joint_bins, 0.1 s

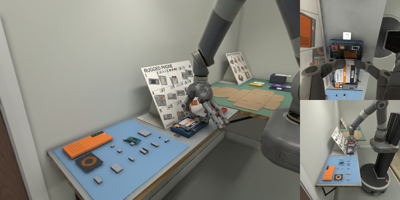R joints -55 30 -67 134 31 49 127, 436 -28 836, 0 0 -100, -100 6 0, 21, tips 0 -23 158, 30 125 157, 0 21 160, -30 124 157. Torso joints 671. Base. Camera 131 664 1183, 61 -72 -33, -76 -65 -1

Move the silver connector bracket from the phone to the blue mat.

128 128 128 128 128 128 128 20 128 130 128 128 128 128 128 126 128 128 128 128 128 128 128 128
